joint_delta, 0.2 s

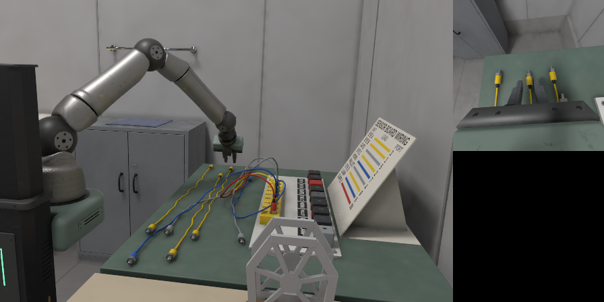R joints 32 48 -12 87 74 34 82, 634 -379 54, 64 1 -77, 0 -100 0, 24. Torso joints 520. Base. Camera -896 -620 413, 97 16 -21, 17 -98 3

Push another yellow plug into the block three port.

R560520577511619485340500
